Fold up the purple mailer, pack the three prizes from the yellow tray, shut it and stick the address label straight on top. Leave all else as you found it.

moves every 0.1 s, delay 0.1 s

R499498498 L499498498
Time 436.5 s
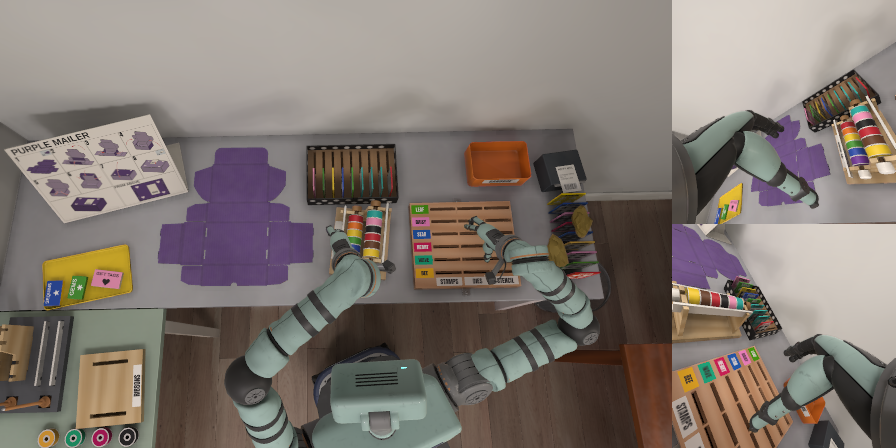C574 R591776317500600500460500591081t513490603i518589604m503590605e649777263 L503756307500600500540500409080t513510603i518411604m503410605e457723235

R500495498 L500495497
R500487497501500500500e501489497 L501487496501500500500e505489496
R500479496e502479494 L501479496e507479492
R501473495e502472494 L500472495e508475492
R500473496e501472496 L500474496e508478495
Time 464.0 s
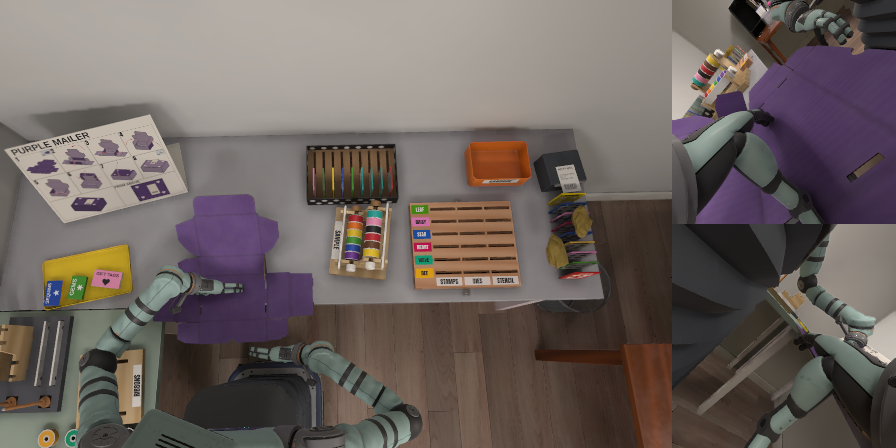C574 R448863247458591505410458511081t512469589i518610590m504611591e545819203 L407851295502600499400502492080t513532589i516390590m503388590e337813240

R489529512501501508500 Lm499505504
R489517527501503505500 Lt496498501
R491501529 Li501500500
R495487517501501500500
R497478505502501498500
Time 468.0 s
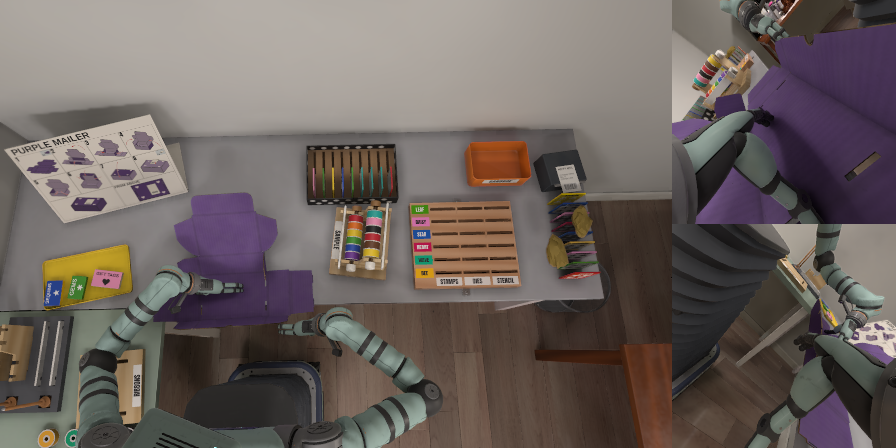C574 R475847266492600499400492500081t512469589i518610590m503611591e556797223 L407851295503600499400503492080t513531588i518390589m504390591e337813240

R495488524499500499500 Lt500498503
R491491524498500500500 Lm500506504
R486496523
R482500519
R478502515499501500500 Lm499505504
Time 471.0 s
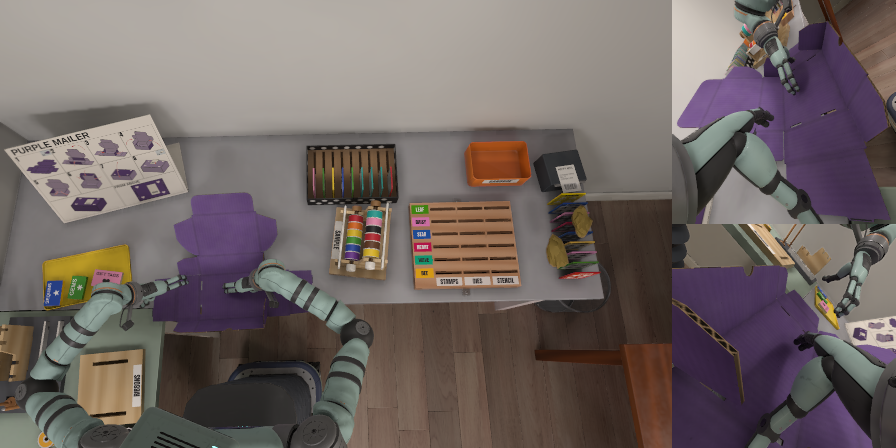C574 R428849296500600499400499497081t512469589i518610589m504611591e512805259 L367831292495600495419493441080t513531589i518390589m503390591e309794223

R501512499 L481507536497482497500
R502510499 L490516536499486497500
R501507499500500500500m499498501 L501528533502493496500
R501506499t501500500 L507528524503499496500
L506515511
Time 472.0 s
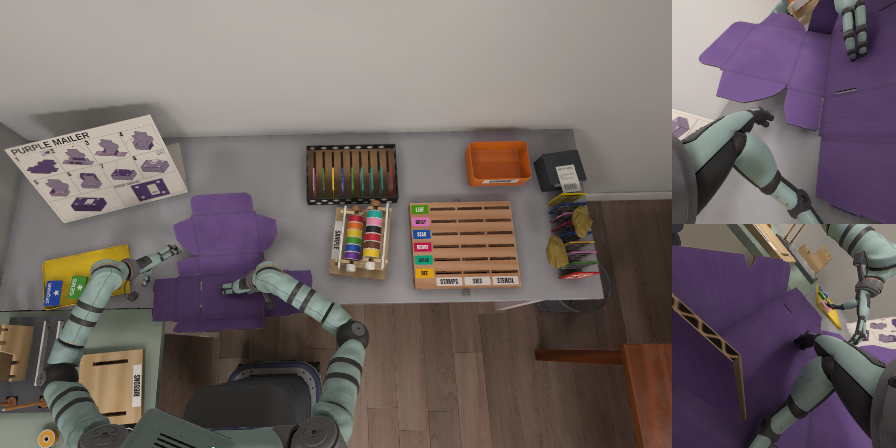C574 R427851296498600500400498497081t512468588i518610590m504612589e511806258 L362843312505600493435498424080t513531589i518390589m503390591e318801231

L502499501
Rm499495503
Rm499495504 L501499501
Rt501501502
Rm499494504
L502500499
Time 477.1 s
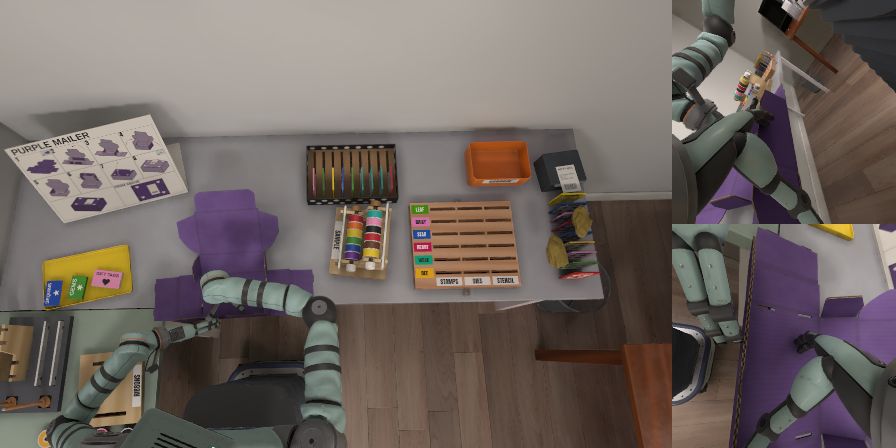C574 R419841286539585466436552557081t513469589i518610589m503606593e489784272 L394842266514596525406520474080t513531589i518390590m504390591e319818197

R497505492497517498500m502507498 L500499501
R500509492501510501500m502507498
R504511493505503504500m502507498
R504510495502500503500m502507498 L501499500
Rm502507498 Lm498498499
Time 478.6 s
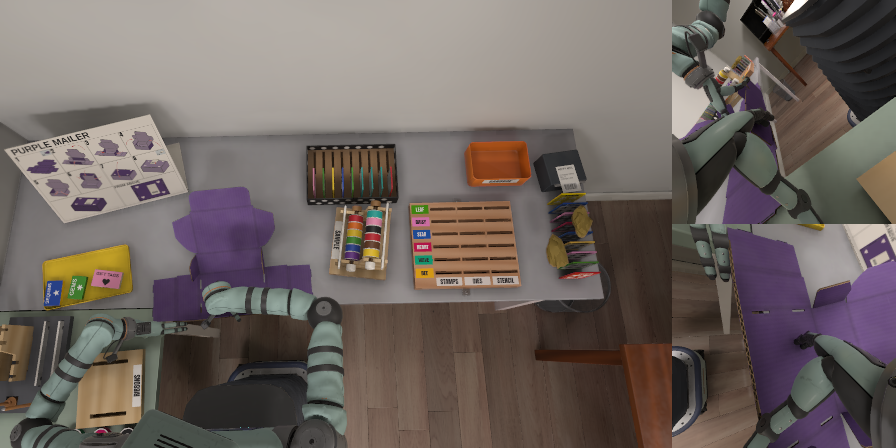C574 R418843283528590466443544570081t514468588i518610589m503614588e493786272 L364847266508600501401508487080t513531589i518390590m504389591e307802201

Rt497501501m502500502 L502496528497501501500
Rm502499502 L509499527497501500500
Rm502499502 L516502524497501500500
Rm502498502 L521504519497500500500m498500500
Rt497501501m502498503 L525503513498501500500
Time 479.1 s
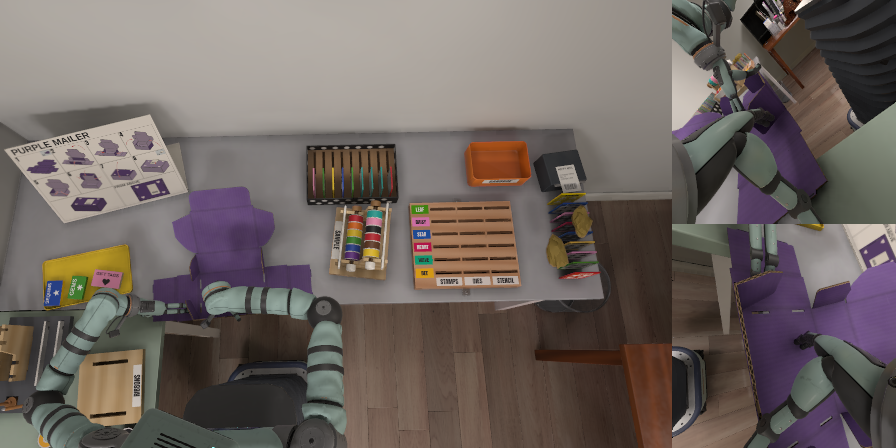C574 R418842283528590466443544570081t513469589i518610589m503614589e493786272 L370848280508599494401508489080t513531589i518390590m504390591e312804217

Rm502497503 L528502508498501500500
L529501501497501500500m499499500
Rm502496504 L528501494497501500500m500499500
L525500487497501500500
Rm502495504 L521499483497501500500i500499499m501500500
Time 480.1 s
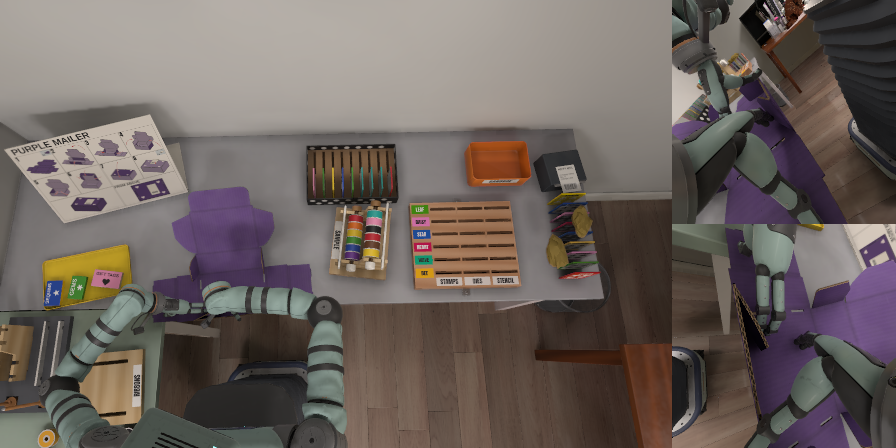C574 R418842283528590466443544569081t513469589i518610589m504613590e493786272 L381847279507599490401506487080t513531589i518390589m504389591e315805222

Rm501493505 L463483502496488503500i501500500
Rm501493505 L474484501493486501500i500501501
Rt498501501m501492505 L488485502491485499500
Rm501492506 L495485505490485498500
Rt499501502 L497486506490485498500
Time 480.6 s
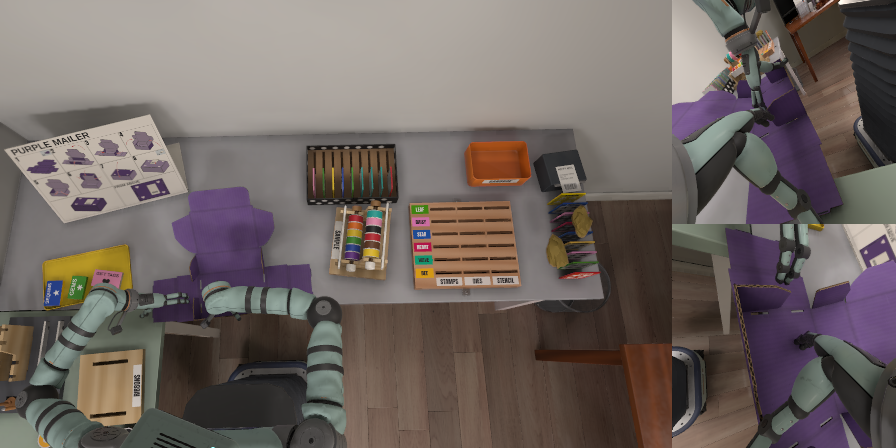C574 R418843283528590466443544569081t512469588i518610589m504612590e493786272 L369838281511597479408502461080t513531589i518390590m504389591e309797219

Rm501491506 L497486505490485498500
L498486505490484498500
R504507497 L500488508491484497500
L502490510492484497500
Rm501490506 L507494513493484497500
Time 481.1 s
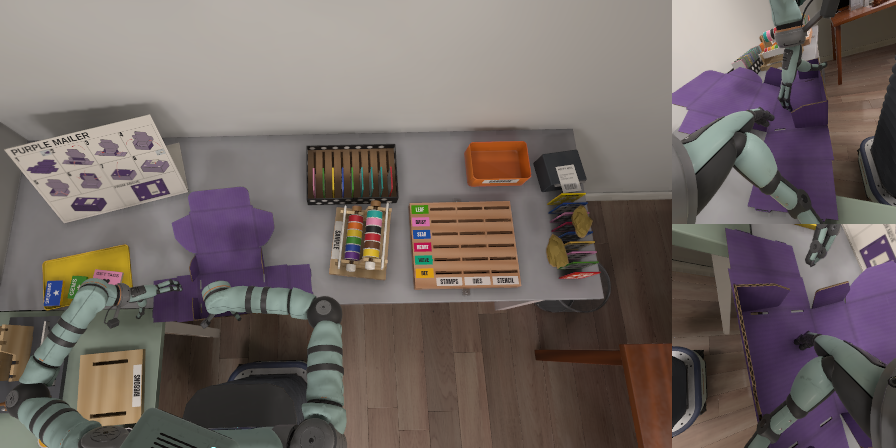C574 R418842283528590466443544569081t512469590i518610589m504612590e493786272 L368832284524591467424496435080t513531589i518390590m504389591e307791220

Rt499501500 L511497517493484497500t500498502i500502502m500502502
L512498518493483497500t500497503m500502501
Rm500489506 L513499518494483497500t500498502m500502502
L513499518494483497500t500496503i499502502m500502501
L513499518494483497500t500500501i499500500m500501500
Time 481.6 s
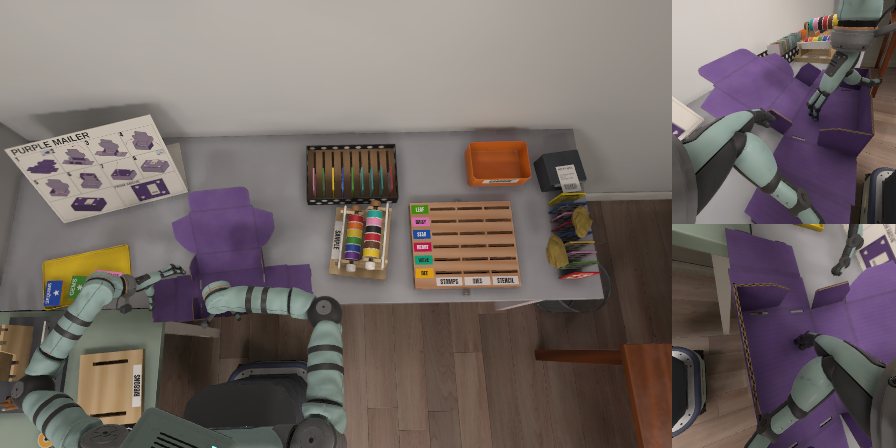C574 R418843283528590466443544569081t513469589i518610589m504611590e493786272 L375831294540585465448490415080t513529591i518392592m504391593e310793226

Rm500490506 L513499518494483497500t500501500
L513499518494483497500i500500499
Rm500493505 L514499516495483497500t500501499
Rt499501501 L515500512495483497500
Rm500496504 L517501507496482498500
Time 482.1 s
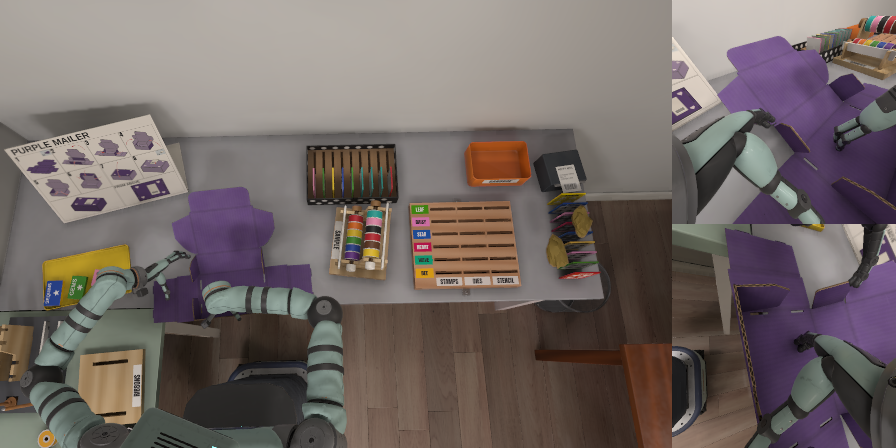C574 R418842283528590466443544569081t513469589i518610589m504607592e493786272 L383831304557577473480481404080t513529591i517393591m504392592e313794231

L519501503497482500500e505506503
Rm500497504 L520501501497482500500m500500501
Rm500498503 L519502501497483500500
L512501500498489500500
Rm500499502
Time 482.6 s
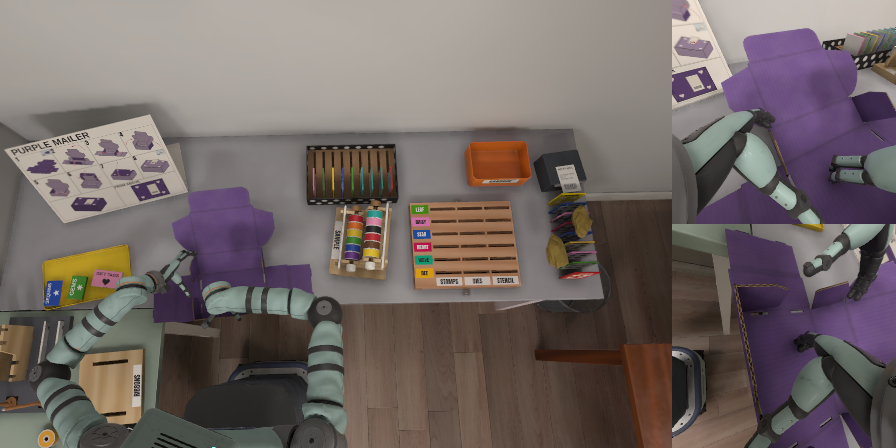C574 R418842283528590466443544569081t513469589i518610589m504608592e493786272 L392832305563576485506476403080t513529591i517393591m504392593e316796233

L501499500
Rm500500502
Rt500500499
Rm500501501 L498501497499498500500
Rm500502501 L497503494499496500500
Rt501500500 L498503492
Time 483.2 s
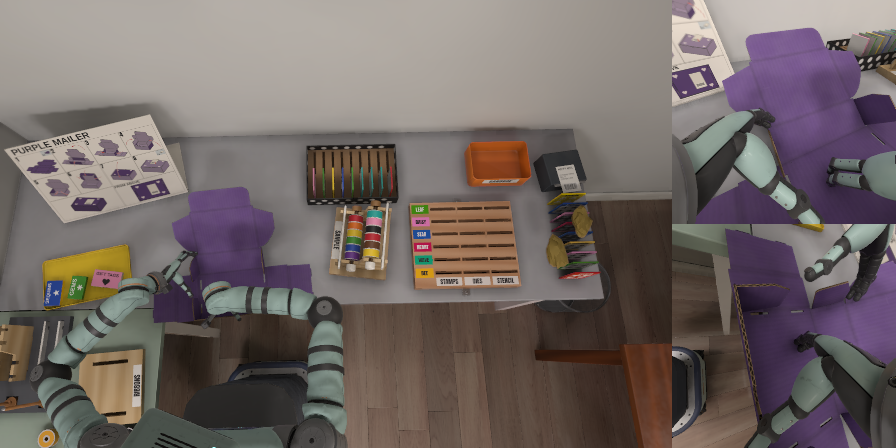C574 R418842283528590466443544569081t513469588i518610589m504608592e493786272 L391833304563576486509476403080t513529591i517393591m504392593e315797232

Rt501500501m500503501 L500503490500499500500
Rm500503500 L503500487502498498500
Rt500501501m499504500 L504498483504496496500m498504502
Rt499501501 L505499481504495496500i500500501m498506503
Rm499505499 L506499481504494496500
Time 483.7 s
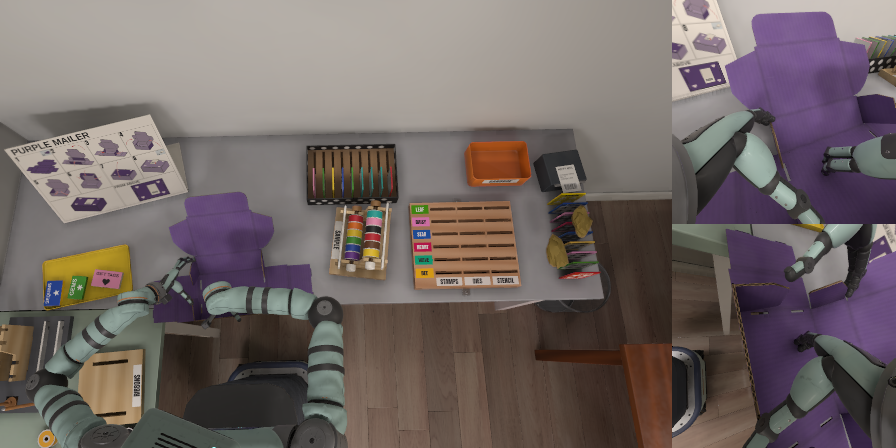C574 R418842283528590466442544569081t514468588i518610589m504608592e493786272 L392833298566575494514480403080t513529591i519392591m503389592e313800224

L508501482504493496500m500504502
L509503482504491496500i498502502m501504502
Rm500505498 L509506483505489496500i497502502
L509507485505489496500i496503502
Rt500501500m500506498 L507507491505492498500i495503501
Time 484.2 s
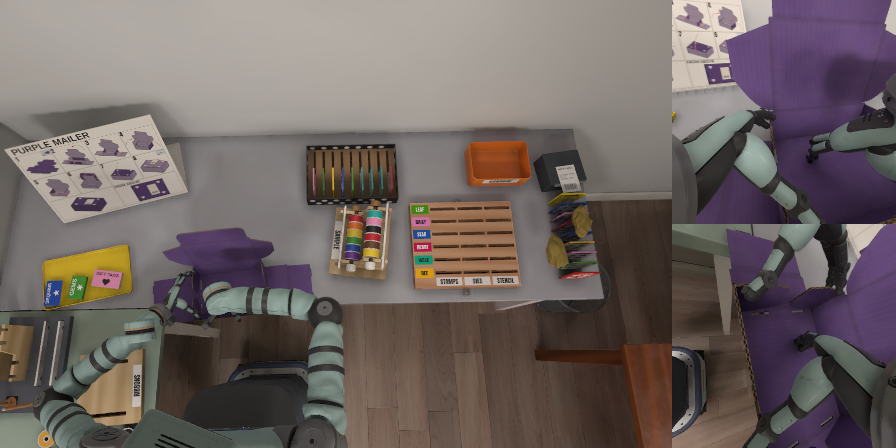C574 R418843283528590466443544569081t514469589i518610589m503609591e493786272 L396834289571569514529489405080t513529591i521391591m502392593e316812211

L504507497506495500500i494503501m502503501
Rt501500500m500506499 L503508500507496500500i494502501
L503508501506497500500i493502501m503502501
Rt502501501 L503507501504498501500t494498501m504502501
Lt493498502i493501500
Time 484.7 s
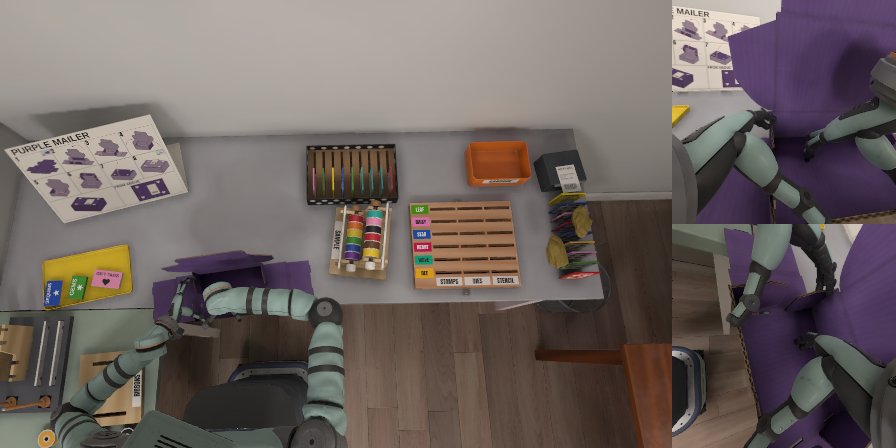C574 R418843283528590467443543569081t513469588i518610589m503612590e493786272 L397836287570566527537499407080t519531589i519393592m501392593e321819204

Lt492497503m505502501
Rm501502501 Lt491497503
Rt501502503i500498502m501498503 L502505503t489496504
R501506501t499504504i500497502m501497502 L502502503497499500500t488496504i493502500m506502502
R500505502496499498500t499510507i500493504m501494503 L502499503493498500500t487495504i492502500
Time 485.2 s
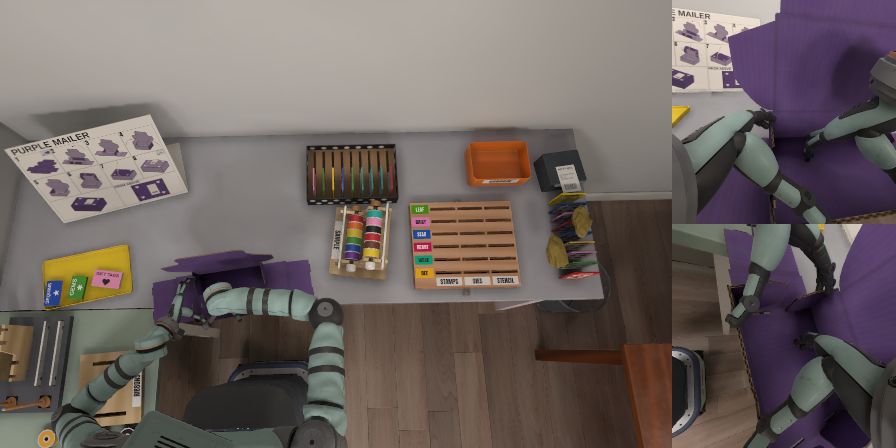C574 R418843283528590467442543569081t513469589i518609590m503612590e493786272 L397835287570567525537497407080t516531590i519392592m502392592e320818206

R500505503495498498500t500512508i500493504m500494503 L502500502495498500500t488495503
R501505503t500508505i500497502m501496502 Lt490496502i491501499m506502501
R501504502496498499500t500504503i500502499m500499502 Lt493496501
R501504502 Lt494497501i490501499m507502501
R500504502497498499500 Lt495497501
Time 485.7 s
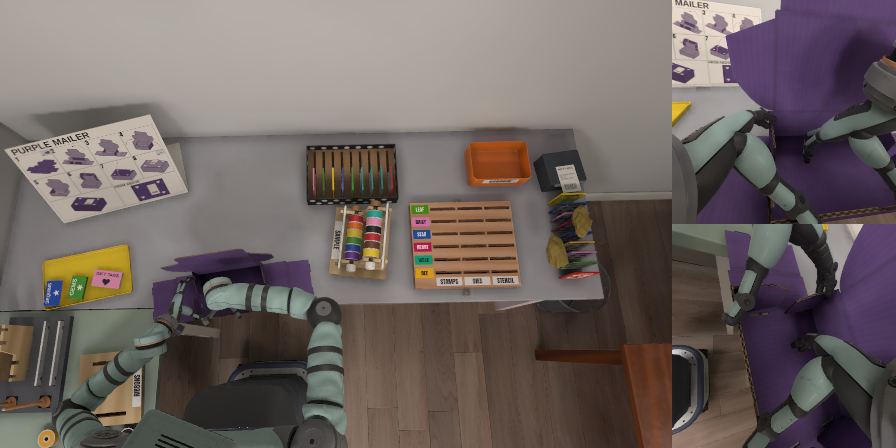C574 R418842285529589464440546566081t514470590i518605593m503607591e492786272 L397834287570568524538493408080t510528591i520393592m502392593e321818208

R500504502496498499500 Lt495498501i489500499
hold
Lt496499500m508502501
R501504500 Lt496500500i488500499
Lt496500500
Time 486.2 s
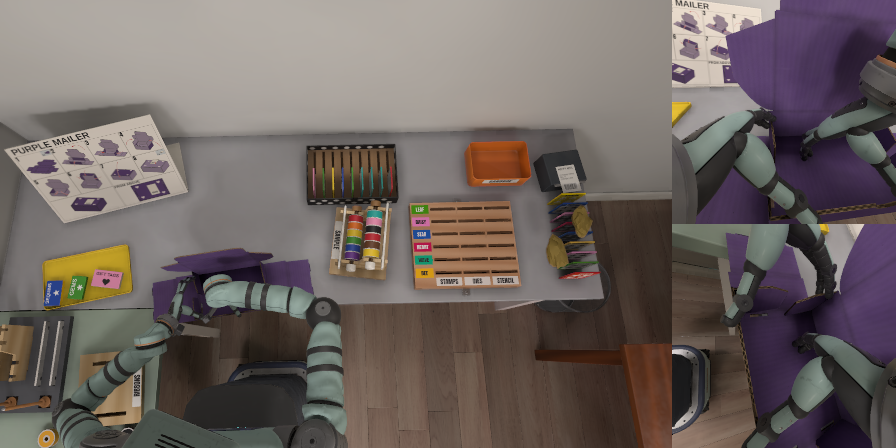C574 R417842285529589464439546564081t514470590i518606592m502605592e491786272 L397834288570568524538493408080t511528592i520392592m502391593e321818207

L501503500500501500500t497500500i487500499
L501505500503501501500t497501500i487501499m509503501
R502504499t499504503i500500501 L500508500506500501500
R504501497t499503502i500501500 L500508501505497500500t496500500i487501499
R505497496498499499500t500501500i500503499m501504500 L501507502504495501500t493499500i486501499
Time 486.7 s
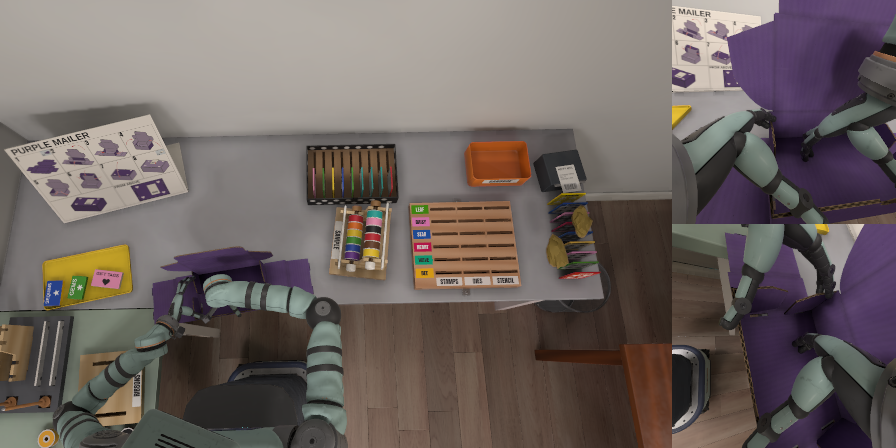C574 R418842285529589464439546564081t513471591i518606592m502608591e492786272 L397835288569567528539499408080t517530591i519393592m502392592e322820205

R504484497500496500500t500498498i500504498m501503500 Li486500498m509503502
R504471499503493502500t501497497m501502499 L502506502m509503502
R508470501506490504500t499497498i500501498 Lt487498501
R514477502507488505500t499501502i500498501m500498502 Lt486498501i486501497
R527484507506487506500t499503503i500496503m500498501 Lt485497501m509504503
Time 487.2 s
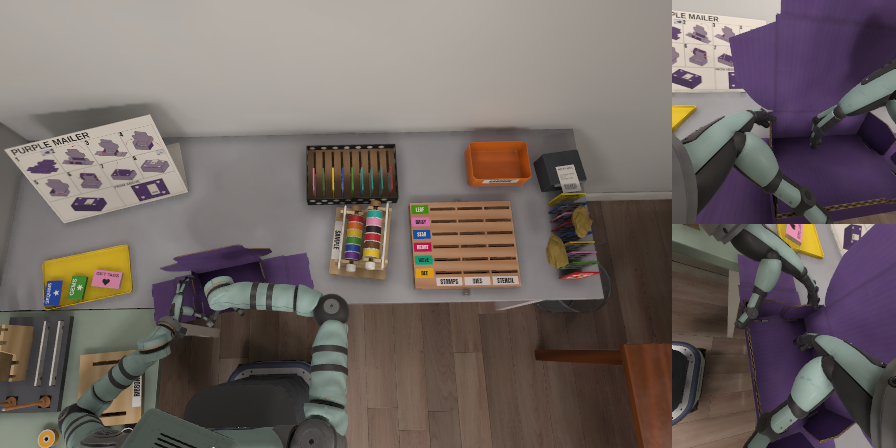C574 R422831285529593476428538558081t513469589i518609590m504610591e500781273 L397836288568567531542500409080t520531590i519393592m503390592e324822204

R540490512504486507500t500502502i500498502m500498502e546508488 Lt484497502i485500497
R546492514504485507500t500503503i500498501m500498501e549510483 Lt483497501m510505503
R546493514504485507500t500509506i500494503m500495502 Lt482496502m510506503
R545494513503486506500t500503503i500495504m500496504 Lt481496502
R545496512502486505500t500502501i500497503m500496504 Lt481495502m510507504
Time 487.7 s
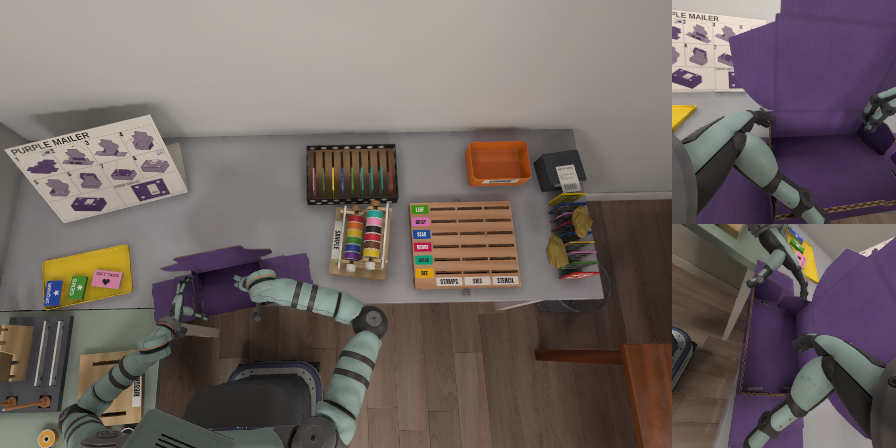C574 R445826293520598491410522538081t513476595i518603595m504605594e526784264 L397835288568567531542500409080t517531590i519392592m503389592e324821204

R546499511502485505500t500499500i500498502m500497503 Li485500498m510508504
R544504511501486504500t500501500i500495503m500495503
R537516509501489503500t500502501i500495503m500495503 Lm510509504
R529528507501492502500t500504503i500496503m500495503 Lt483495502i484501497
R520537506t500508505i500497502m500496503
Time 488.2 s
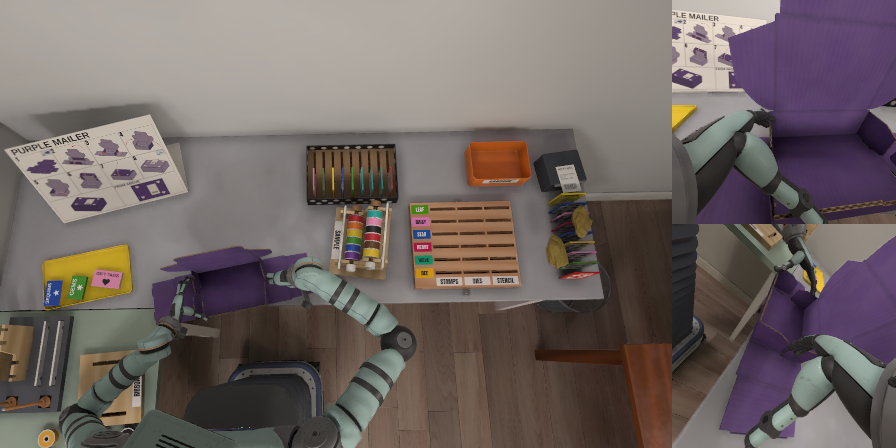C574 R467833298513599497402514517081t513478596i518598599m504599599e540788252 L397835288568567531542500409080t516531590i519392592m503389592e324821204

R512541504t500506504i500497503m500496503 Lt484494502m510510504
R505531502t500505502i500495502m500497501 Li484500497
R500517499t500497498i500498501m500499501 Lm510510504
R499507494500502500500t500501500i500498500 L499507500502502500500i483500497m510511504
R499504488500504499500t500508503i500492503m500496502 L498507500502504500500
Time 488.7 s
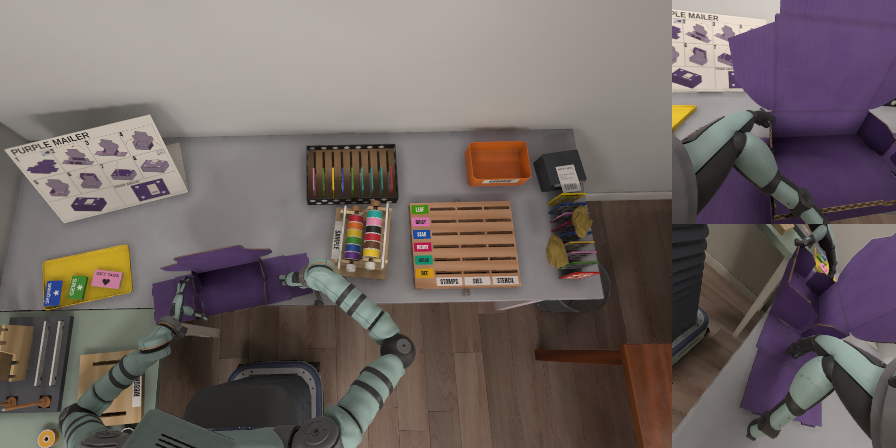C574 R471846299512599498402513517081t513482599i518594601m502595601e540795248 L397835288568567530541499409080t516531590i518393592m503390592e323821204

R499503486499504498500t501522506i500484505m501492503e505505492 L498507500502505501500i483500496m511511504
R498503485499505499500t501528505i499480504m501489502e505505492 L497507500502505501500t483494503m511512504
R498503486499505498500t501520503i499486503m501490503 L497507500502505501500
R500503486499504497500t500485496i500510496m501504500 L497507500502505501500t482494503i483499496m511512504
R500504486499504497500i501513495m501509499 L496507500502505500500
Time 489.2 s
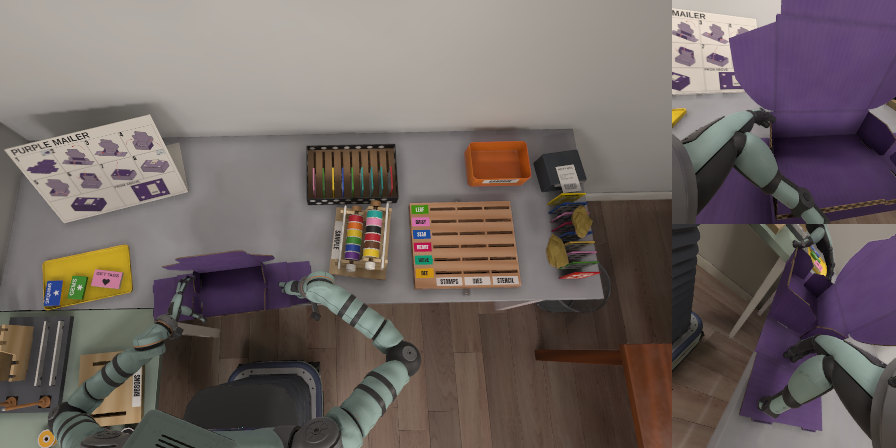C574 R470846291512599497404512526069t514506605i517585604m503589603e544796244 L397835288570567524532500405080t517531590i518393592m503390592e318816206

R499504486499505498500i501515494m502509499 L496506500502505500500m511512505
R499503491i501505498m502508500 Li483499496m511513505
Ri500499501 Li483499496
Rm503506500 Lm511514506
hold
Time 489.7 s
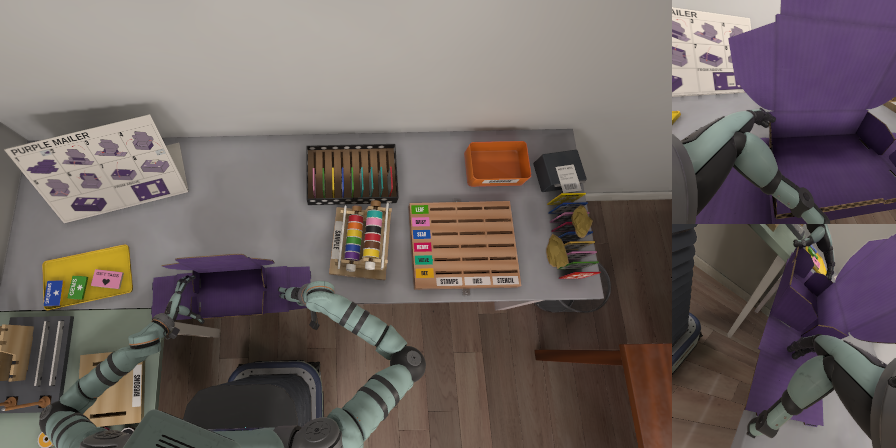C574 R470846288511599497406512531081t513485600i518596601m503597602e545796241 L396835287572567521529500404080t517530590i518393592m503390591e316813206

Lt481494502m512515506
Ri500499500
R499502499m501500501 Lm512516506
R499498499m500499502 Li482499495
R499493499t499501501i500497502m500496503 Li482498495
R498484500t499503502i500496502m499491503 Lm512516506
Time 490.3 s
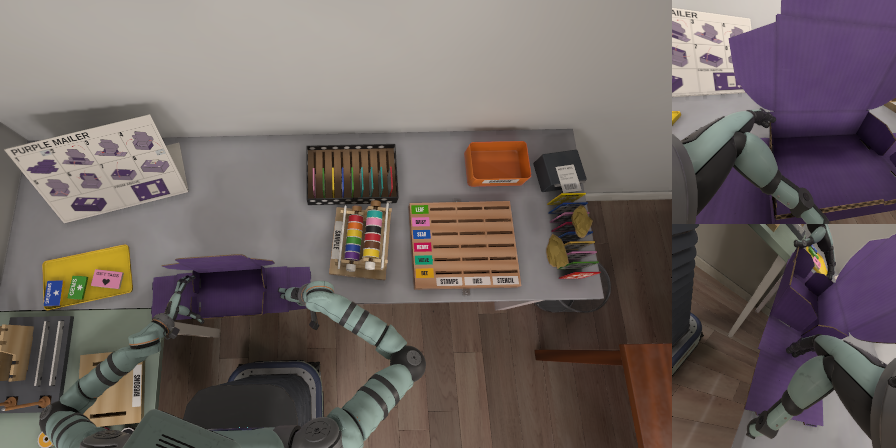C574 R470845288512599496406513530081t513484600i518594601m504598603e545795242 L396835287571567521529500404080t516531590i518393592m503390592e316813206

R498477500499500499500i500496503m499490503 Lt481493503m512516506
R499475500t500505502i500495502m499491501 Lm512517506
R499475500t500506503i500496502m500494501 Li482497494
R496476500500499500500m500495500 Lm512517506
R492479500501498500500i500498501m500495500
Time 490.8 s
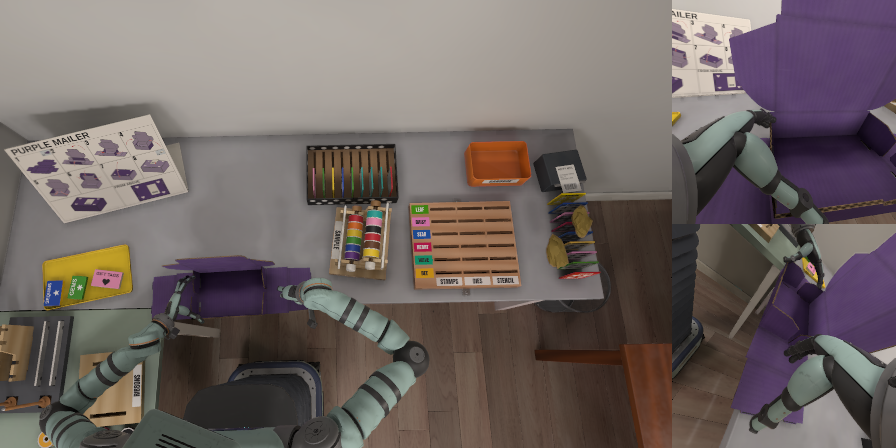C574 R469831288513599496405513529081t512491604i518588605m503585605e547788245 L396835287571567522529500404080t516530590i518393593m503391592e316813206

R485485500503494501500t501505501i500496501m500495500 Li481496493
R479492499504491503500i500495501m500495500
R477496499505490503500t500504501i500496500m500495500 Lm512518506
R476497499505489503500i500496500m500495500 Li481496492
R476498499505490503500t500502500i500497499m500495500 Lt481493502
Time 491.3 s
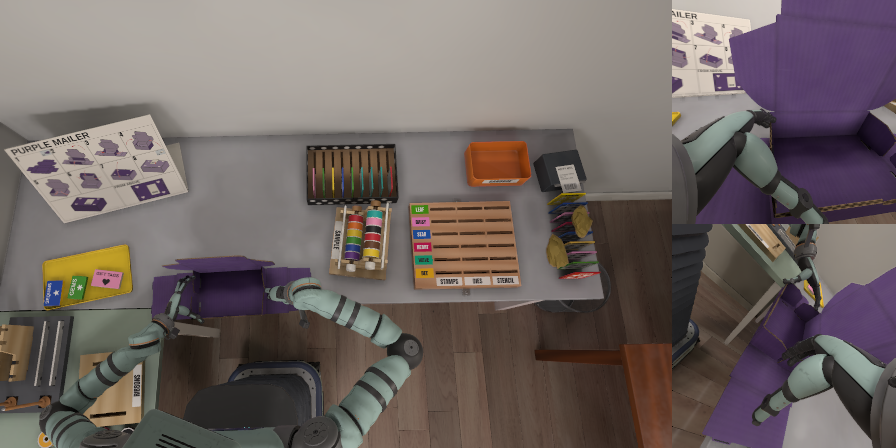C574 R459828287509599505401508515072t513496605i518582606m504578605e541789250 L396835287571567521528500404080t516530591i518393593m503391592e316813206

R477499499505490503500t500502500i500496500m500495500
R477499499505490504500i500496500m500495500 Li481495492
R477499499505490504500t500502499i500495500m500495500 Lm513519507
R479504499505491503500t500503500i500495500m500495500 Lt481493503
R482511499504493502500t500503500i500496500m500495500e486517500 Li480494492
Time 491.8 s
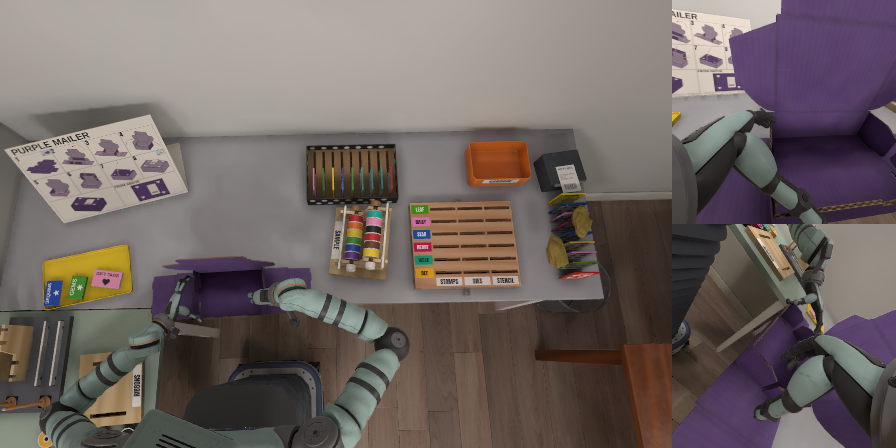C574 R446829287500599516400501497061t513500605i517575605m504571605e534794254 L396835287571567521529500404080t515530590i518394592m503391592e316813206

R489517499502496501500t500504500i500495500m500495500 Li480494491
R496520500i500495500m500495500 Lt481493502
R499522500t500503500i500495500m500495500 Li480494490
R499521500t500504500i500495500m500495500 Lm513520506
R499513500i500495500m500495500 Li480493489
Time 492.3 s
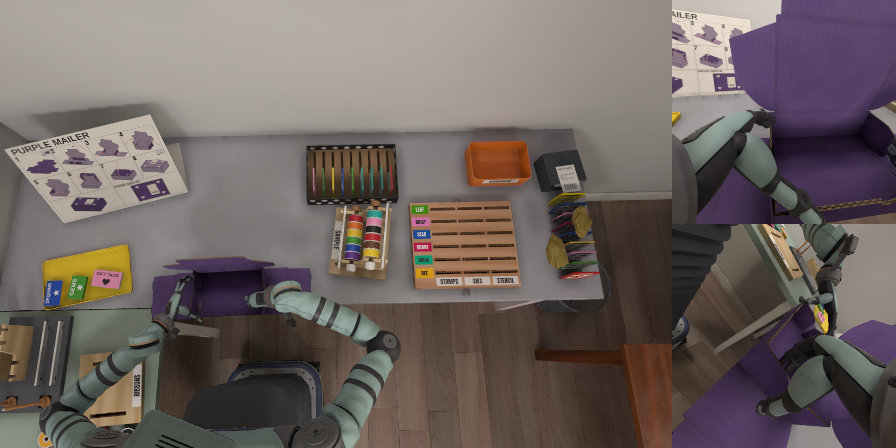C574 R443840287499598518400500493049t513504605i517568605m504564605e530803251 L396835287571567521529500404080t515530591i518394593m503391593e316813206

Rt500504500i500495500m500495500
Rt500504500i500495500m500495500 Lt481493502
Rt500504500i500495500m500495500 Lt480493502i479492489
Rt500504500i500495500m500495500 Li479492489m513520506
Rt500505500i500495500m500495500 Li479492488
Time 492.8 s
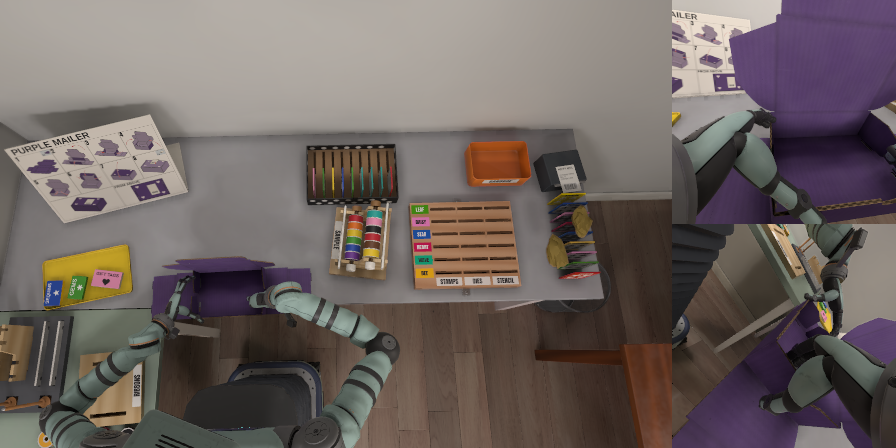C574 R443841287499598518400500493036t513510605i517560605m504556605e530803250 L396835287571567521528500404080t515530591i518393593m503391593e316813206

Rt500505500i500495500m500495500
Rt500506500i500495500m500495500 Lm513521506
Rt500506500i500495500m500495500 L499508501t480493502i479491488
Rt500506500i500494500m500495500
Rt500506500i500494500m500495500 Li478491487
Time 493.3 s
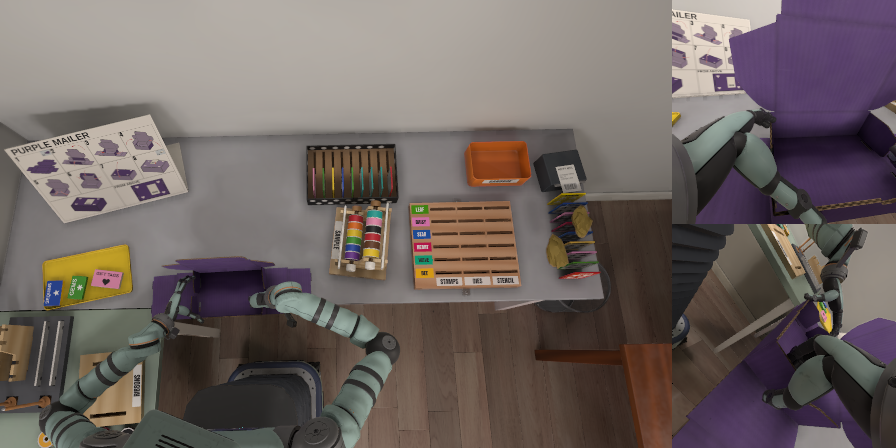C574 R443841287499598518400500493021t513517605i517553606m504549605e530803250 L396835287571567521528500404080t515530591i518393593m503391593e316813206

Rt500506500i500494500m500495500 Lt479493502
Rt500507500i500494500m500495500
Rt500507500i500494500m500496500 Li478491486m514522506
Rt500507500i500494500
Rt500507500 L499507501500500500500
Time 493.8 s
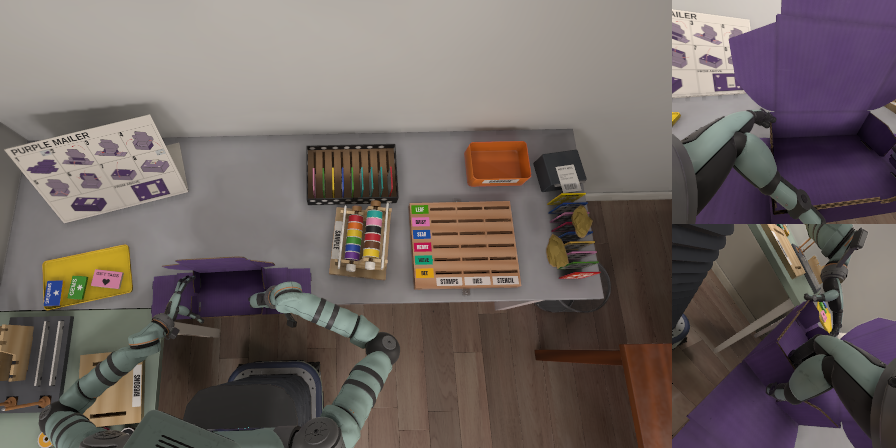C574 R443841287499598518400500493005t513527605i517545606m504543606e530803250 L396835287571567521528500404080t513529592i518394592m503391593e316813206

Rt500507499 L500503502494501499500i478490485
L500499502489501499500t481494501
R499500499497501500500t501513495i499490496m500495497 L499499500492500499500t485495500i477490485m513523506
R498501497493502500500t502525488i498480490m500491494 Lt490497499i476491486
R498501496492503500500t504533481i497474485m501488492 Lt495499499m512524506
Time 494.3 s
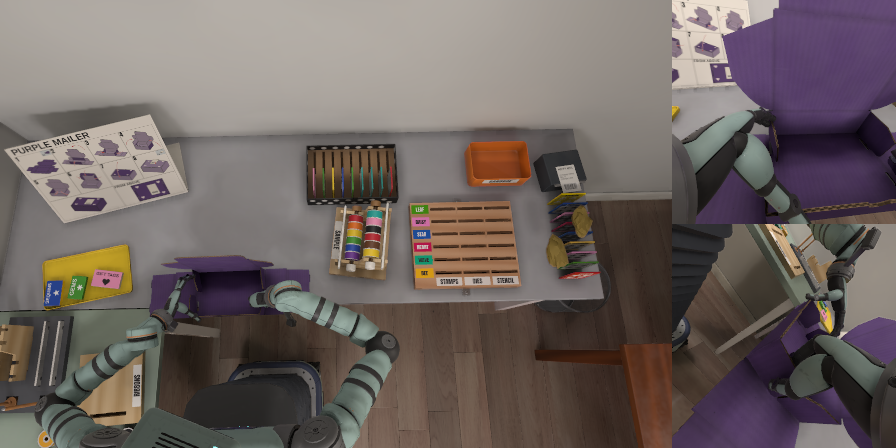C574 R443842287499599512400500495000t514532604i517543606m503541604e530803251 L396834288571569514529490405080t499526592i520392591m505392592e314809211

R498501496492503499500m501490494 L500503499499501500500t498499500i475492486
R498502497491503499500i497474485 Lt504500501i489501499m505500501
R498502497492503500500 Lt506501501i502508508m499487497
R499502497495502500500i497475485m500490495 Lt508501500i508512513m496482495
Lt507501500i507513513m496483494
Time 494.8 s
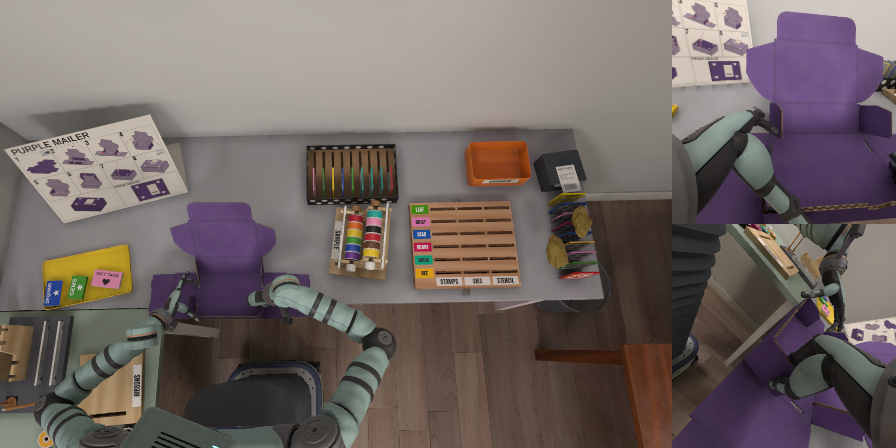C574 R442843285500600499400500500000t514532604i518541605m505540604e528802253 L395835288572569512528488405080t504527592i514384585m506403598e314809212

R501500499 Lt508501500i504508507m497489495
L500499500t507501500i503503503m497494497
Lt505501499m498497498
Lt502501499i501501501
hold
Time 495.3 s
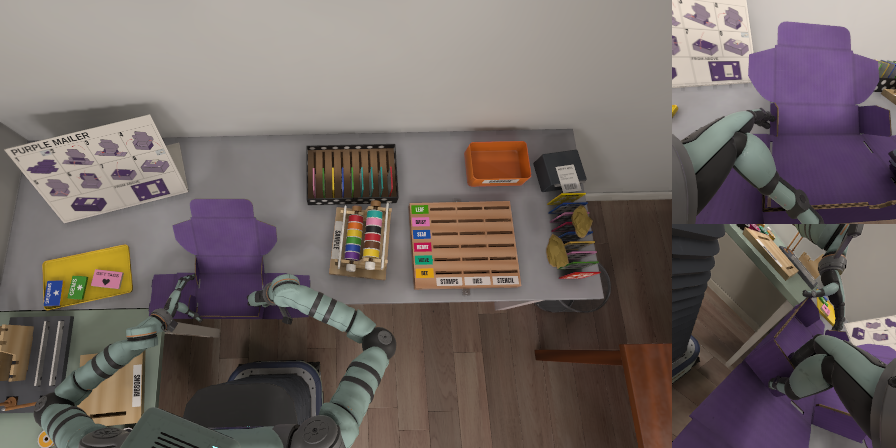C574 R442843285500600498400500500000t514532604i518541605m504540604e528802253 L395835288572569513528489405080t513529591i519392592m503392593e314809211

Lt500502499i499499499m501498499
L495496502499501501500t500502498i499498498m501497498
L487492506498504502500
L485491512497508503500
Rt502533481i497476486 L488491518495512505500
L491491522494515506500
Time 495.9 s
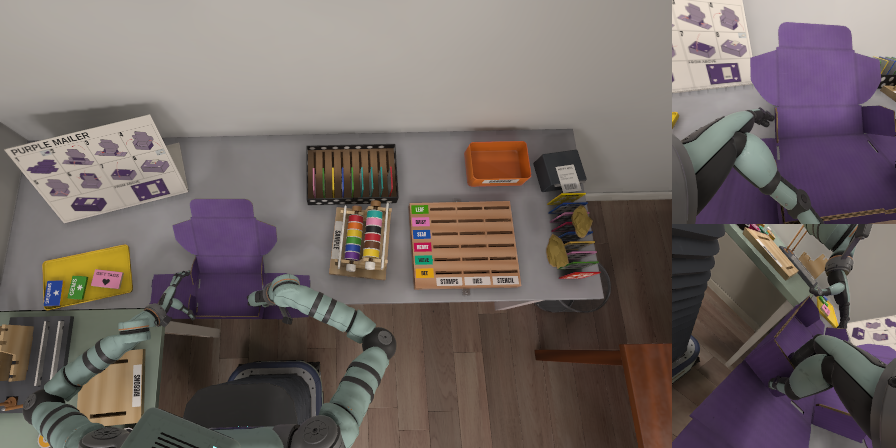C574 R442843285500600498400500500000t514532604i518541605m504540604e528802253 L390832292570572503520486403080t513531589i518390590m503389591e309797219

L492490522493515506500
L499492519494512504500
L509497514495508503500
L510500507497504502500
hold
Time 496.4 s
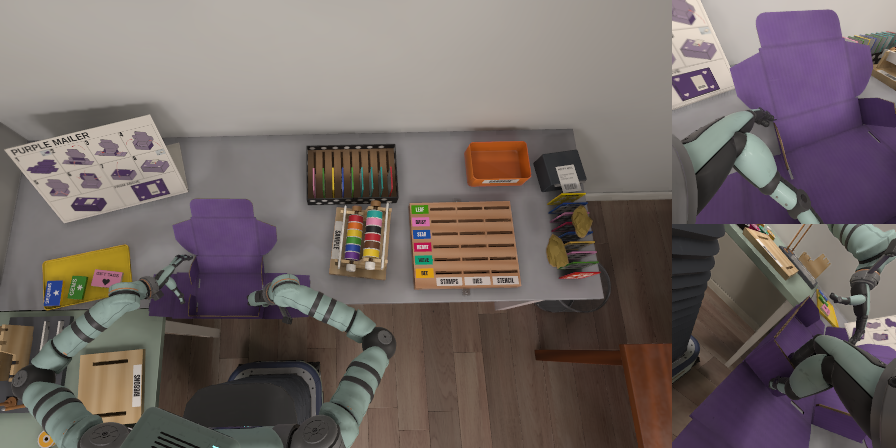C574 R442843285500600498400500500000t514532604i518542605m504540605e528802253 L390830302562576480499475403080t513531589i518390590m503389591e312789232

L502499499
L501499499500500500500
hold
hold
L499500497
L498502496501500500500
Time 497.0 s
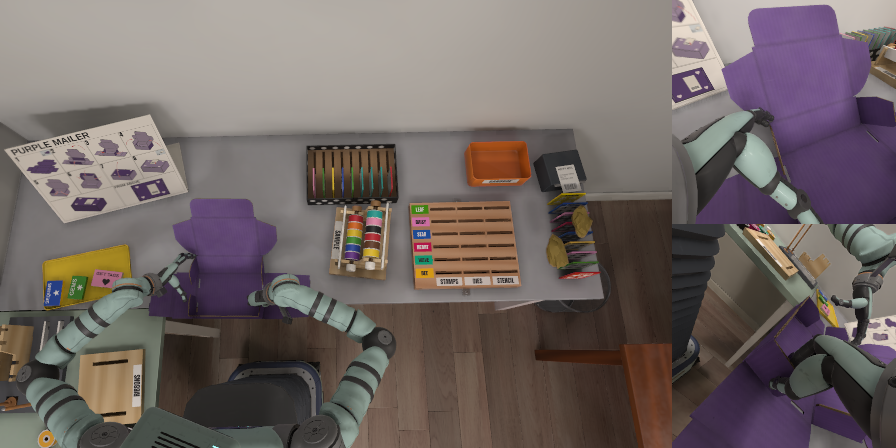C574 R442843285500600498400500500000t514532604i518542605m504540605e528802253 L390830302562576480499475403080t513531589i518390590m503389591e312789232

L498503494
L499503492
L501502489501499498500e496500493
L503501486504497496500
L504501484505495495500
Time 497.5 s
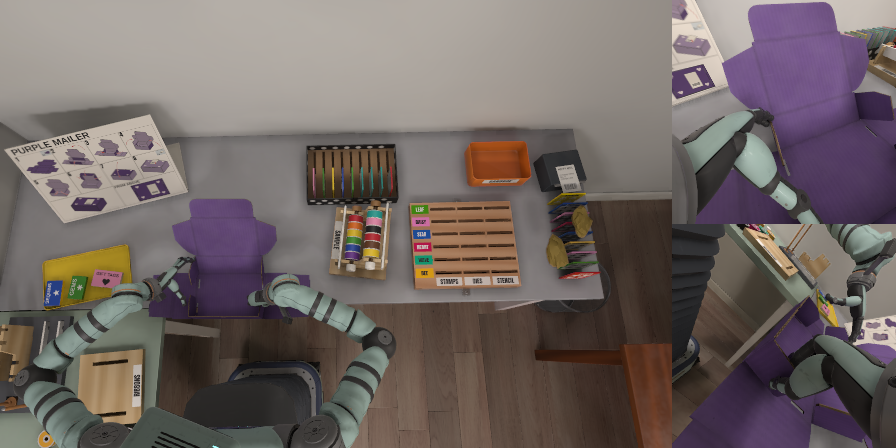C574 R442843285500600498400500500000t514532604i518541605m504540605e528802253 L390832298563575483500478403080t513531589i518389589m503389590e310790227

L504501484504494495500
L505502485504493496500i499502502m501501501
L507504485504492496500m501502501
L508505485504490496500i498503502
L509506486504489496500
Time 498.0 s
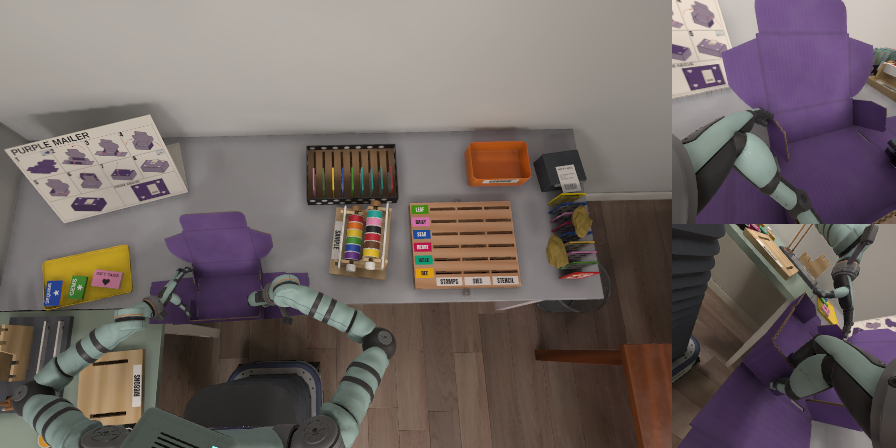C574 R442843285500600498400500500000t513532604i518541605m503541605e528802253 L392833290570571500513487402080t512531589i520387588m503388590e309799216

L507505490502492497500i496505503
Lm501502502
Li494506504
Lm501502502
L501502499498500499500i493506504
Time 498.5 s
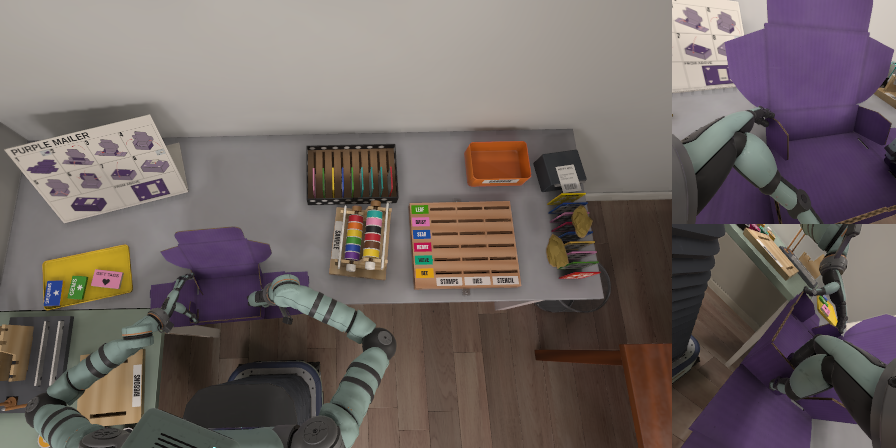C574 R442843285500600498400500500000t513532604i518541605m503541605e528802253 L394834288572569510522491403080t512531589i521388588m503389591e311805212

Li492506504
L500499500496501501500i492507504
L497496500493501503500i491507504
L496496498493501503500m502501500
L497499494494501503500i492506503
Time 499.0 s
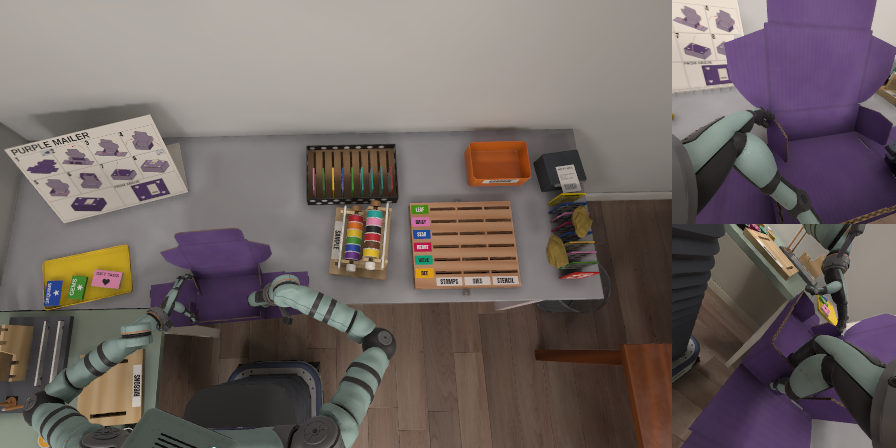C574 R442843285500600498400500500000t513532604i518541605m503541605e528802253 L393833288570571506521487403080t513531589i519391590m503391592e310801214

L500503492497499501500i492505503
L503505491500495500500m502500500
L505506491502493499500i492504502
L505507492502493498500i491503501
L504505494500495499500i491502500
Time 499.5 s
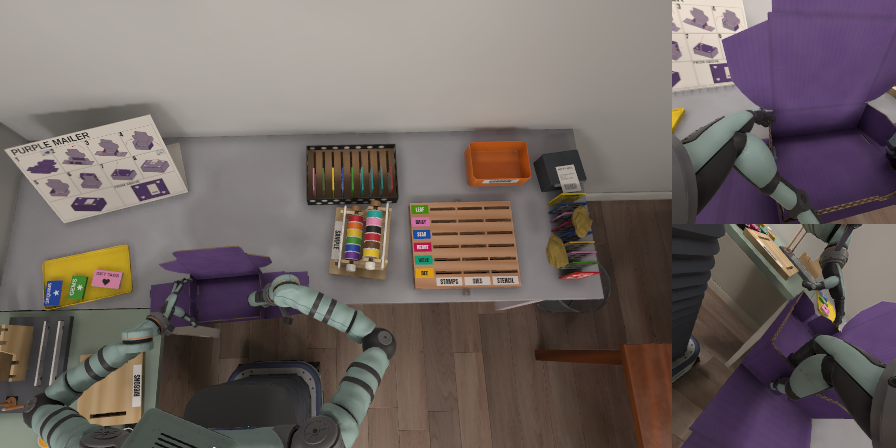C574 R442843285500600498400500500000t513532604i518541605m503541605e528802253 L394834284569571513528490405080t513531589i519393592m503389590e312807209

Li491501500
L501502500498500499500i492500499m503502501
L500502500
Li492499498m503503502
Lm504503502
